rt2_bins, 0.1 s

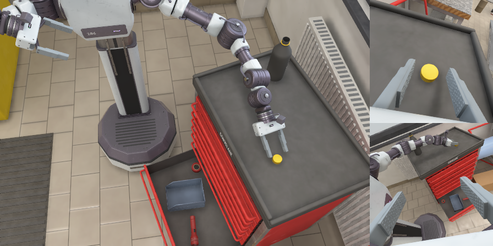R 373 -83 1401, 5 85 -52, 100 -8 -4, 104. L 689 619 1020, 84 20 -50, 23 -97 0, 58. Camera 1189 203 2186, -51 6 -86, 14 99 -1

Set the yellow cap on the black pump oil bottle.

0 128 128 128 128 128 128 0 130 129 124 128 129 128 128
